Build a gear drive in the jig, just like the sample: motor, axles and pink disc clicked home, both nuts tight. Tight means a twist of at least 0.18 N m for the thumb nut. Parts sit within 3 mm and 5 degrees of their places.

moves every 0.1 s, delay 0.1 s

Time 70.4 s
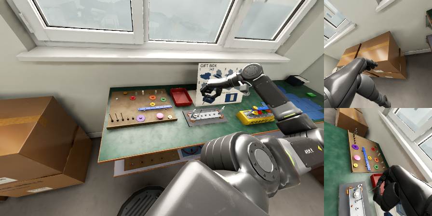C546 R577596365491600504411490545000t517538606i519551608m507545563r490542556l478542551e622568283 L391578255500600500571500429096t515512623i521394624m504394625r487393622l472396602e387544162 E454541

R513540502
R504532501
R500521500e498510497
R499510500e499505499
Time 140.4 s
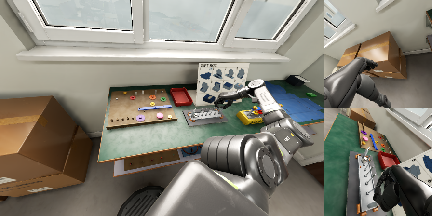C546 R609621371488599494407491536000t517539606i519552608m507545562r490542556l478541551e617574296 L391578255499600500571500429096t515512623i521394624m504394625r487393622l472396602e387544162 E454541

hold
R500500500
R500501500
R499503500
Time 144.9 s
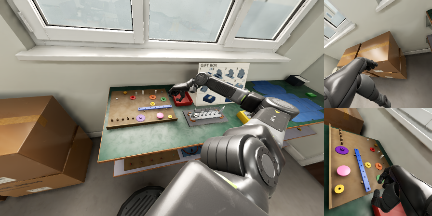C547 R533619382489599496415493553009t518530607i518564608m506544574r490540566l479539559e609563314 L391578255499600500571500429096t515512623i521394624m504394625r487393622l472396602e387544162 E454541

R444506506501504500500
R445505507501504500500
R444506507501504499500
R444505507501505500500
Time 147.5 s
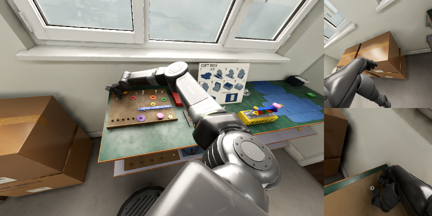C547 R439634395491600500429493570009t518530607i518564608m506544574r490540566l479539559e526557346 L391578255500600500571500429096t515512623i521394624m504394625r487393622l472396602e388544161 E454541

R501499499
R500499498
R499504496
R497509493
R498512494
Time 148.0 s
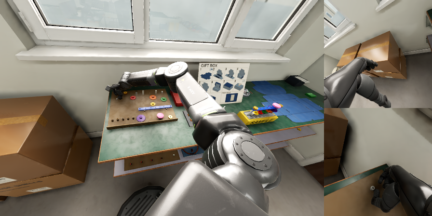C547 R439635395491600500429493570009t518530607i518564608m506544574r490540566l479539559e526557346 L391578255500600500571500429096t515512623i521394624m504394625r487393622l472396602e388544161 E454541

R500510497500501500500
R501506499
hold
hold
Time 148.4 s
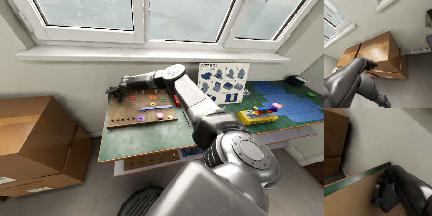C547 R438639393491600500430493571009t518530606i518564608m506544574r490540566l479539559e524560346 L391578255500600500571500429096t515512623i521394624m504394625r487393622l472396602e388544161 E454541

hold
Rt500505500i500495500
hold
Ri500495500
Ri501495500
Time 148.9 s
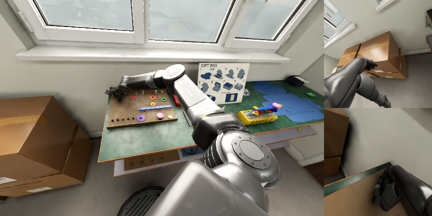C546 R438639393491600500430493571004t518533606i518561608m506544574r490540566l479539559e524560346 L391578255500600500571500429096t515512623i521394624m504394625r487393622l472396602e388544162 E454541

Ri501495500
Rt500498500i500499500
Rt500500499i500498498
Rt500503498i500496497m500500497r500500497l501500498
Rt501504498i501495497
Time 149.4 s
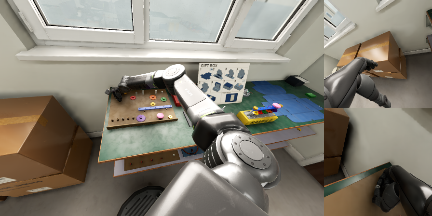C547 R438639393491600500430493571002t518534606i518558608m506543574r490540566l479539559e524560346 L391578255500600500571500429096t515512623i521394624m504394625r487393622l472396602e388544161 E454541

Rm500500497r500500497l501500497
Rt501506498i501494498m500500497r500500497l501500497
R501498500m500500497r500500497
R501495500m500500497r500500497l500500498
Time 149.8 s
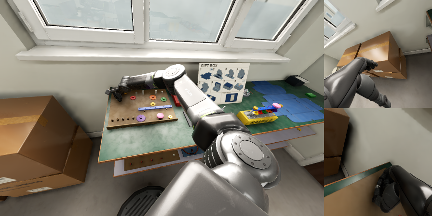C547 R438639393491600500430493571001t518534605i519557607m506544571r490540563l479539557e524560346 L391578255500600500571500429096t515512623i521394624m504394625r487393622l472396602e388544161 E454541

R501492500m500500497r500500497l500500498
R500489499
R501487499m500500497r500501498l500501498
R509483498
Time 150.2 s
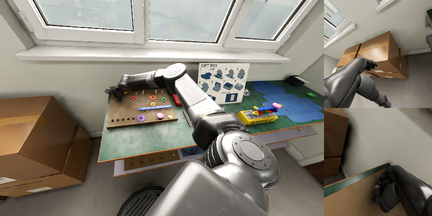C547 R438638393491600500430493571000t518534606i519556608m506544567r491540559l479539554e525558346 L391578255500600500571500429096t515512623i521394624m504394625r487393622l472396602e388544161 E454541

R524476495e527479506
R540475492m500501498r499501499l500501499
R550481490
R555488489
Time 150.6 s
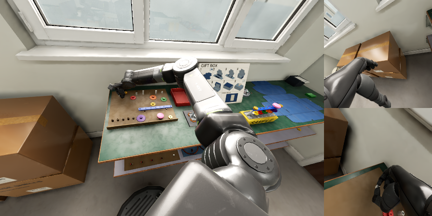C547 R444630392491600501430493571000t518534606i519556608m506544564r491541558l479540552e537551348 L392578255500600500571500429096t515512623i521394624m504394625r487393622l472396602e388544161 E454541

R555491488r500501499l500501499
R555492488e556495492
R555492488e555496488
R555492488r500501499e554498484
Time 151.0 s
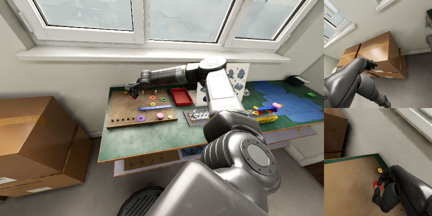C547 R469624387491600501430493571001t518534606i519556608m506545563r490542557l478541551e561548346 L391578255500600500571500429096t515512623i521394624m504394625r487393622l472396602e388544161 E454541

R556492488e556505479
R557491488e556512474
R557492488
R556492488
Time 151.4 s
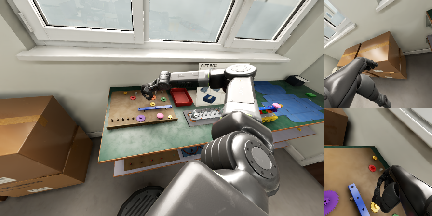C547 R492621382491600501430493571001t518534606i519556608m506545563r490543556l478542551e584550338 L391578255500600500571500429096t515512623i521394624m504394625r487393622l472396602e388544161 E454541

R555491488
R554491489
R555491489
R555491488e534516455
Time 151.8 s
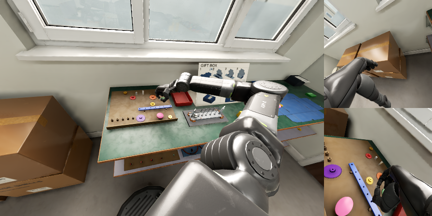C547 R515618378491600501430493571001t518534606i519556608m506545563r490543556l478542551e604556322 L391578255500600500571500429096t515512623i521394624m504394625r487393622l472396602e387544162 E454541

R555491488e529516454
R554491489e524515456
R554492489e520512457
R555492489e516511459
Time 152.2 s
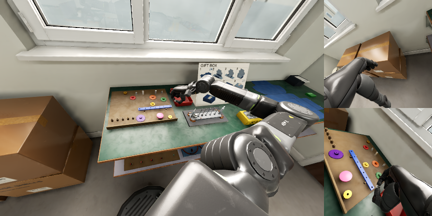C546 R536615373491600501430493571001t518534606i519556608m506545563r490543556l478542551e617563302 L391578255500600500571500429096t515512623i521394624m504394625r487393622l472396602e387544162 E454541

R555491489e512509460 Le500499499
R554492489e509508462
R553494489e506507467
R547498491e504506473
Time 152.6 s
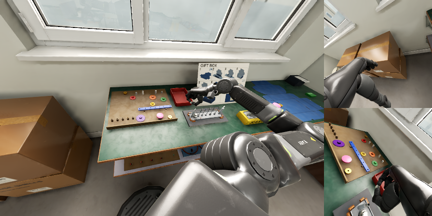C546 R562611368491600501430493571001t518534606i519556608m506545563r490543556l478542551e622567285 L391578255500600500571500429096t515512623i521394624m504394625r487393622l472396602e387544162 E454541

R538506493e502506480
R523509496e500507490
R509508498e500503495
R501504500
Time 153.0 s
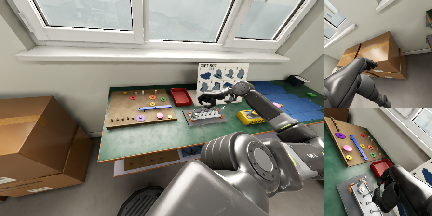C546 R578613365490600501430493571001t518534606i519556608m506545563r490543556l478542551e623570276 L391578255499600500571500429096t515512623i521394624m504394625r487393622l472396602e387544162 E454541

R499502500499500499500
hold
R499499500
hold
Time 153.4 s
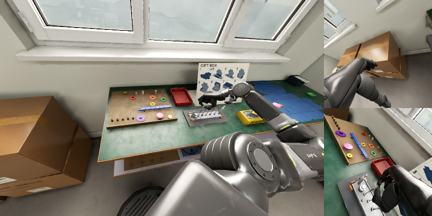C546 R579614365491600500430494571001t518534606i519556608m506545563r490543556l478542551e623570276 L391578255499600500571500429096t515512623i521394624m504394625r487393622l472396602e387544162 E454541

hold
hold
R497499500
hold
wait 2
